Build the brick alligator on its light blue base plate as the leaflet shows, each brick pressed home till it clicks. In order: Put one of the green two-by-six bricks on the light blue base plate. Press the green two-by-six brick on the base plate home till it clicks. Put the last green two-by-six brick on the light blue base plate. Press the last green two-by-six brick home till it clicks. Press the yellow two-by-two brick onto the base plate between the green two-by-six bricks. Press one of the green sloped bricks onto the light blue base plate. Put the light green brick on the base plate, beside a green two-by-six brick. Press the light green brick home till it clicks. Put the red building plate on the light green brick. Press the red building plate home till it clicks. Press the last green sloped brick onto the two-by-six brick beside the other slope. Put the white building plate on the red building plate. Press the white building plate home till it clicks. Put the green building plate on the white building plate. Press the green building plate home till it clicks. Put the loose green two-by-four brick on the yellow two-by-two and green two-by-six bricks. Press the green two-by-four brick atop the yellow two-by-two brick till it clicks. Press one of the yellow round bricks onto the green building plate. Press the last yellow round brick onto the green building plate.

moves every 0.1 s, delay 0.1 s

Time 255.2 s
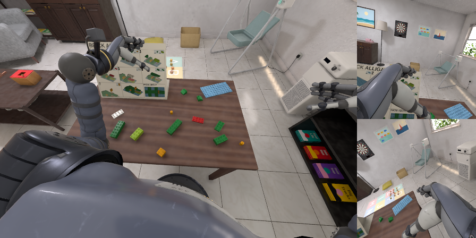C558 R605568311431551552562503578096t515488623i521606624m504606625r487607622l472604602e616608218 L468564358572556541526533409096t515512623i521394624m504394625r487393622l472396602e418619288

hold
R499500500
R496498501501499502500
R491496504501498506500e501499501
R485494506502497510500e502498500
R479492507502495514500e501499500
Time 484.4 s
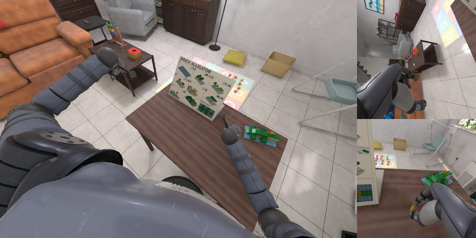C558 R576663330488593536595500532004t515533624i517559625m506545563r490542557l478541551e580629227 L413609389443582510482500402034t515487624i515420625m506456574r490460566l479461559e387580297

R549490495499514500500e515494501
R550492495499514500500e513495502
R550493495500514500500e512495502
R550494495500514500500e512494504
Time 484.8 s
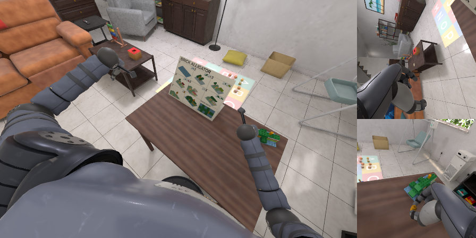C558 R598659328495593537599501511004t515533624i517559625m506545563r490542556l478542551e586627228 L413609389443582510482500402034t515487624i515420625m506456574r490460566l479461559e387580297

R550495495500514500500e512494505
R550497495500514499500e511494507
R550498495500514499500e511493508
R549500495499514500500
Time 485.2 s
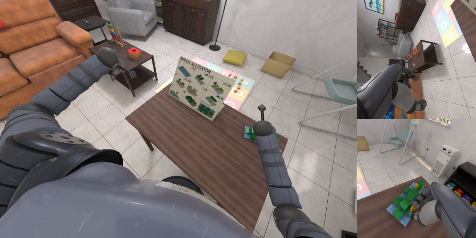C558 R620657326503593537600501490004t515533624i517559625m506545563r490542556l478542551e591624230 L413609389443582510482500402034t515487624i515420625m506456574r490460566l479461559e387580297

R545502496499513500500
R538504496500511500500
R530506497500509500500
R523507498500507500500
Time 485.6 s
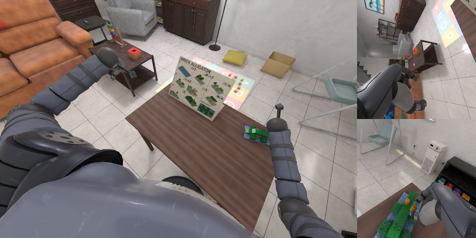C558 R640658324510593535596501471004t515533624i517559625m506545563r490542556l478542551e595621235 L413609389443582510482500402034t515487624i515420625m506456574r490460566l479461559e387580297

R515508499500504499500
R508507499500502499500
R503504499t503512497r500501499
hold
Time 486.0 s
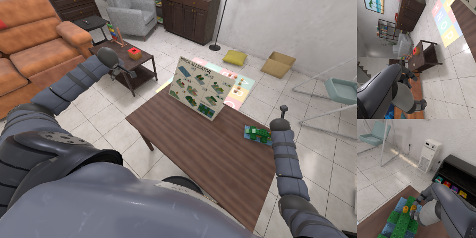C558 R645661324512593535594501467004t516533624i517559625m506545563r490542556l478542551e596620237 L413609389443582510482500402034t515487624i515420625m506456574r490460566l479461559e387580297

hold
R500500500
hold
R500503500
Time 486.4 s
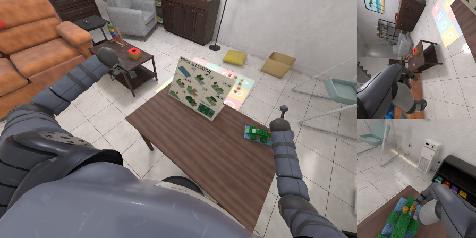C558 R645661324512593535594500467004t517533625i517559625m506545563r490543555l478542551e596620237 L413609389443582510482500402034t515487624i515420625m506456574r490460566l479461559e387580297

R500508500
R500510501
R500509502
R500507502
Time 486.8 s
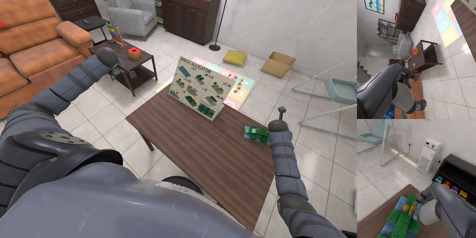C558 R645665324512593535594500467004t517533625i517559625m506545563r490543555l478542551e595620237 L413609389443582510482500402034t515487624i515420625m506456574r490460566l479461559e387580297

R501506502
hold
R500501500
hold
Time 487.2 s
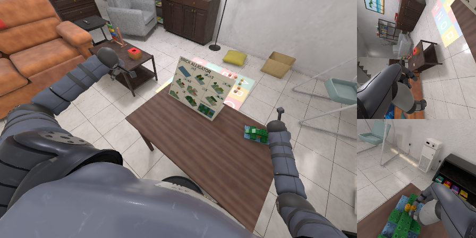C558 R645667325512593535594500467004t517533625i517559625m506545563r490543555l478542551e595620238 L413609389443582510482500402034t515487624i515420625m506456574r490460566l479461559e387580297

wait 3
R500501500t500512496
R500502500
R500502500
R500502500
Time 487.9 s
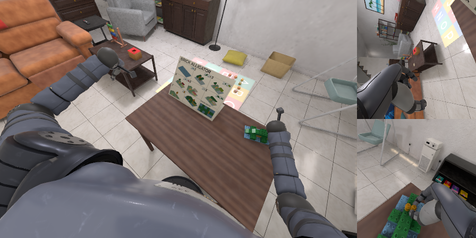C558 R645667325512593535594500467004t516533624i517559625m506545563r490543555l478542551e594620238 L413609389443582510482500402034t515487624i515420625m506456574r490460566l479461559e387580297

hold
hold
R500503500
R500505500
